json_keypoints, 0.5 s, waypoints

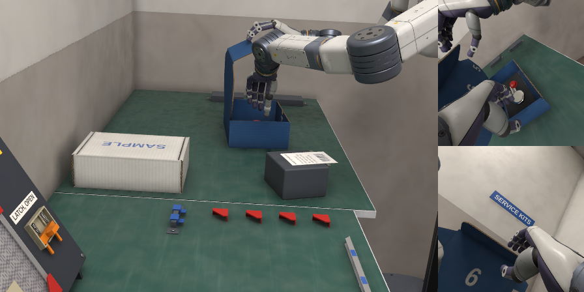R 549 -108 268, 85 4 -53, 53 3 85, 41, tips 15 19 124, 21 75 125, 4 75 125, -13 76 122, -27 78 109. L 515 34 116, 1 -5 -100, -6 100 -5, 42, tips 15 -18 125, 21 -75 125, 4 -75 125, -13 -75 121, -27 -77 110. Camera 615 1524 520, 2 -94 -33, -100 -3 5
{"right": {"points": [447.8, -113.3, 331.8, 533.0, -108.8, 242.1, 565.5, -107.2, 293.8], "thumb": [15.2, 18.8, 124.5], "index": [20.9, 75.0, 125.2], "middle": [3.6, 74.7, 125.5], "ring": [-12.7, 75.9, 121.7], "little": [-27.3, 77.7, 109.0]}, "left": {"points": [514.0, 40.2, 236.1, 512.9, 65.0, 114.7, 516.5, 3.2, 117.9], "thumb": [15.2, -18.0, 124.5], "index": [20.9, -74.8, 125.4], "middle": [4.2, -75.1, 125.4], "ring": [-12.7, -75.3, 121.3], "little": [-27.3, -77.3, 109.6]}}

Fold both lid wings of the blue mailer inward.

{"right": {"points": [419.6, -118.0, 337.1, 506.5, -112.6, 250.5, 534.4, -111.0, 294.1], "thumb": [15.2, 23.8, 124.5], "index": [20.9, 71.0, 125.2], "middle": [3.6, 69.7, 125.5], "ring": [-12.7, 70.9, 121.7], "little": [-27.3, 72.7, 109.0]}, "left": {"points": [523.4, 69.4, 268.9, 511.6, 78.5, 147.2, 523.6, 29.6, 152.9], "thumb": [15.2, -27.1, 123.5], "index": [20.9, -70.8, 125.4], "middle": [4.2, -73.1, 125.4], "ring": [-12.7, -70.6, 121.3], "little": [-27.3, -72.4, 109.6]}}
